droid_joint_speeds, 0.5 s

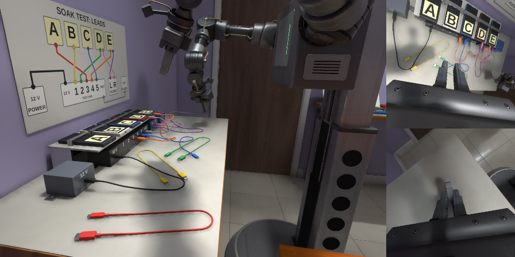R joints 101 12 -133 106 -76 12 111, 429 -275 83, -21 -45 -87, -91 41 1, 13. L joints 112 51 -93 129 -71 0 -6, 502 236 304, 39 -28 -87, 0 -95 31, 14. Torso joints 732. Base. Camera 314 873 321, 15 -95 -29, -99 -16 2

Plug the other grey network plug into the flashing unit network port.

[0.06, -0.14, -0.12, 0.03, 0.08, -0.44, -0.79, 1.00, 0.00, 0.00, 0.00, 0.00, 0.00, 0.00, 0.00, 0.87, 0.002, 0.000, 0.000, 0.000]
